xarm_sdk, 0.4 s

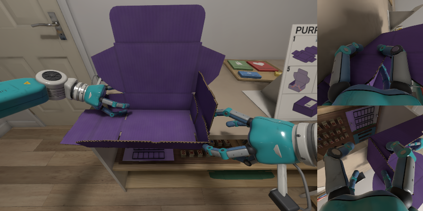R 323 -153 66, 57 46 -68, 53 42 74, 92, tips 0 -53 123, 53 0 123, 0 52 124, -52 0 123. L 475 118 40, 10 -91 -41, 50 -31 81, 46, tips 0 30 123, 30 0 123, 0 -30 124, -30 0 123. Base. Head 0 41. Camera 159 -1 306, 75 0 -66, 0 -100 0
right.set_servo_cartesian([322.5, -152.6, 66.5, 132.5, -0.2, 128.8])
right.set_gripper_position(619)
right.move_thumb(0.0, -53.3, 123.3)
right.move_index(53.5, 0.0, 122.9)
right.move_middle(0.0, 51.9, 123.7)
right.move_ring(-52.5, 0.0, 123.4)
left.set_servo_cartesian([475.1, 118.2, 39.8, 116.9, 25.0, 18.1])
left.set_gripper_position(309)
left.move_thumb(0.0, 29.7, 123.1)
left.move_index(29.7, 0.0, 123.3)
left.move_middle(0.0, -29.5, 123.7)
left.move_ring(-29.6, 0.0, 123.0)
base.move(0.0, 0.0, 0.0)
head.move(0.0, 41.2)

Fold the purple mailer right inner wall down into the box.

right.set_servo_cartesian([347.5, -140.6, 71.2, 132.7, -0.3, 139.2])
right.set_gripper_position(631)
right.move_thumb(0.0, -53.9, 123.4)
right.move_index(53.1, 0.0, 123.0)
right.move_middle(0.0, 53.9, 123.6)
right.move_ring(-53.1, 0.0, 123.3)
left.set_servo_cartesian([472.6, 119.2, 30.4, 116.8, 25.2, 17.9])
left.set_gripper_position(456)
left.move_thumb(0.0, 28.6, 122.7)
left.move_index(30.1, 0.0, 123.4)
left.move_middle(0.0, -53.0, 124.0)
left.move_ring(-29.9, 0.0, 123.1)
base.move(-0.1, 0.0, 0.0)
